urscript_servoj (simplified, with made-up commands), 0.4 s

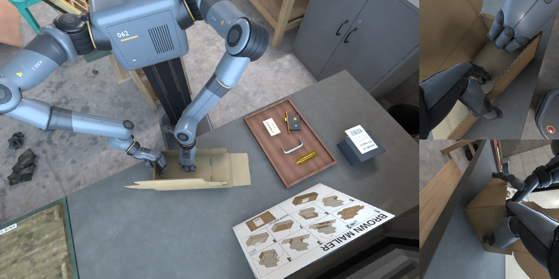R joints 90 63 -130 125 149 35 -102, 481 -147 835, 63 -6 -78, 20 98 8, 16, tips 15 32 124, 25 67 124, 6 62 125, -14 63 121. L joints 99 34 -127 111 55 -34 89, 462 2 833, -29 17 -94, -83 45 33, 76, tips 17 0 124, 28 -91 125, 6 -93 124, -17 -94 121. Torso joints 692. Base. Camera 770 67 1690, -38 5 -92, 30 95 -7
right: servoj([1.5639, 1.1039, -2.2698, 2.1827, 2.5967, 0.6183, -1.7817])
right: rq_move(212)
right: set_thumb([0.015, 0.032, 0.124])
right: set_index([0.025, 0.067, 0.124])
right: set_middle([0.006, 0.062, 0.125])
right: set_ring([-0.014, 0.063, 0.121])
left: servoj([1.7339, 0.5922, -2.2184, 1.9403, 0.9686, -0.5933, 1.5496])
left: rq_move(53)
left: set_thumb([0.017, 0.000, 0.124])
left: set_index([0.028, -0.091, 0.125])
left: set_middle([0.006, -0.093, 0.124])
left: set_ring([-0.017, -0.094, 0.121])
set_torso([0.692])
set_base([0.000, 0.000, 0.0000])

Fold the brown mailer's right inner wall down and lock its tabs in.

right: servoj([1.5592, 1.1459, -2.2594, 2.1977, 2.5300, 0.5895, -1.7500])
right: rq_move(183)
right: set_thumb([0.017, 0.025, 0.124])
right: set_index([0.026, 0.069, 0.125])
right: set_middle([0.006, 0.068, 0.125])
right: set_ring([-0.015, 0.068, 0.121])
left: servoj([1.7309, 0.5458, -2.2362, 1.9002, 1.0684, -0.5699, 1.4830])
left: rq_move(30)
left: set_thumb([0.017, 0.001, 0.124])
left: set_index([0.029, -0.106, 0.123])
left: set_middle([0.006, -0.095, 0.125])
set_base([0.000, 0.000, -0.0006])
